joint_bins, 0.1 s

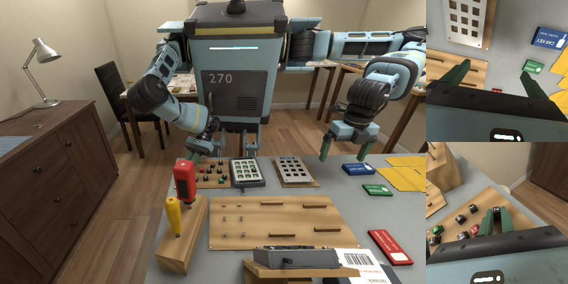R joints 96 1 -146 125 28 -112 -12, 332 -151 17, 79 -29 -54, -35 -93 -1, 17. L joints 125 79 -124 128 82 -74 59, 345 370 127, 1 -1 -100, -17 99 -1, 110. Torso joints 475. Base. Camera 901 62 510, -83 -16 -53, -17 98 -3

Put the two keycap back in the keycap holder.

128 128 128 128 128 128 128 63 128 128 128 128 128 128 128 255 128 128 128 128
